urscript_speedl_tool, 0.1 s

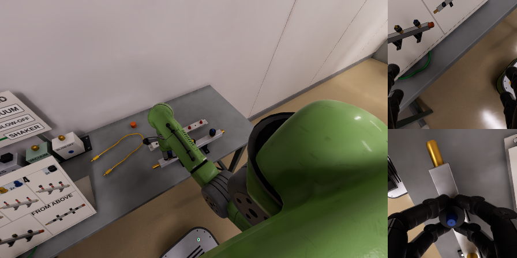R -108 651 368, 0 100 0, -24 0 97, 4, tips 19 -10 145, 18 10 145, -18 8 144, -18 -9 145. L -533 650 -86, -3 79 61, 97 18 -19, 126, tips 18 74 147, 18 -74 147, -18 -74 147, -18 74 147. Base. Head -37 52. Camera 759, 0 79 62, 100 0 0

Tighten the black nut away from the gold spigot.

speedl(in_tool([0.007, 0.000, 0.001, 0.01, -0.06, 1.05]), a=5) # right
rq_move(255) # right
set_thumb([0.000, 0.000, 0.000]) # right
set_index([0.000, 0.000, 0.000]) # right
set_middle([0.000, 0.000, 0.000]) # right
set_ring([0.000, 0.000, 0.000]) # right
speedl(in_tool([0.000, 0.000, 0.000, 0.00, 0.00, 0.00]), a=5) # left
rq_move(0) # left
set_thumb([0.000, 0.000, 0.000]) # left
set_index([0.000, 0.000, 0.000]) # left
set_middle([0.000, 0.000, 0.000]) # left
set_ring([0.000, 0.000, 0.000]) # left
set_base([0.000, 0.000, 0.00])
set_head([0.00, 0.00])
